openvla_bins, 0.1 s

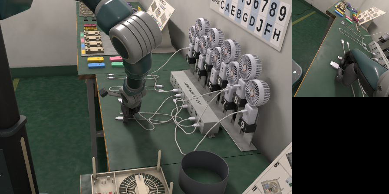R -81 89 1170, -12 84 53, 0 -53 85, 6, tips 18 31 106, 18 61 106, 6 44 74, -10 40 66, -21 39 59. Base. Camera 1470, 4 -86 -51

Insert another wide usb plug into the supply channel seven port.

128 128 128 128 128 128 6 128 133 127 129 124 127 128 128 128 128 128 128 128 128 128 128 128 128
